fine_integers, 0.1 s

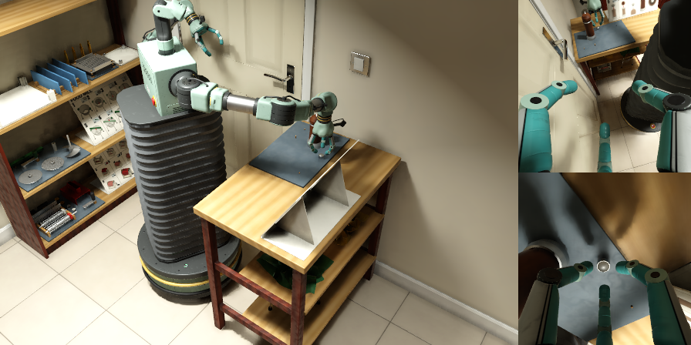R 556 -363 879, 0 0 -100, -61 -79 0, 39, tips 0 -28 147, 24 14 146, -24 14 146. L 301 275 1131, 26 -72 -64, -79 -54 29, 90, tips 0 53 147, 46 -26 147, -46 -26 147. Base. Camera -384 -1853 2183, 31 71 -63, 91 -41 -2
55603,-36304,87928,29687,-10162,0,3919,0,-2789,14654,2360,1389,14646,-2393,1359,14628,30123,27550,113083,21891,-9802,7814,8982,0,5317,14687,4586,-2636,14688,-4574,-2610,14691,0,0,0

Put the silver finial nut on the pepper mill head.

55580,-36102,85899,29680,-10172,-8,3959,0,-2815,14662,2386,1418,14657,-2424,1380,14639,30149,27523,113083,21896,-9806,7815,8989,0,5315,14606,4616,-2666,14710,-4600,-2609,14715,15,5,-1
